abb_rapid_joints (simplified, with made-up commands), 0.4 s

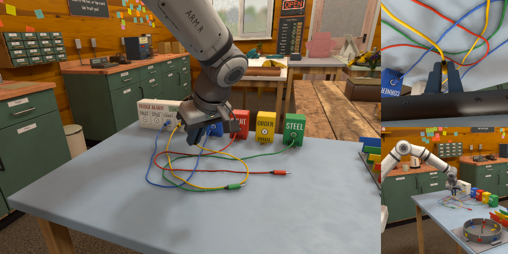R joints -3 39 87 38 48 -92, 700 139 70, 17 47 -86, -94 33 0, 9. Torso joints 383. Camera 290 -189 312, 72 59 -37, 62 -78 -4
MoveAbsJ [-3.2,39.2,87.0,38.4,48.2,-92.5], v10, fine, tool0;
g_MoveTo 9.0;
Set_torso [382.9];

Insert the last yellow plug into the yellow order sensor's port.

MoveAbsJ [-0.2,40.3,85.0,36.9,41.0,-78.0], v200, fine, tool0;
g_MoveTo 0.0;
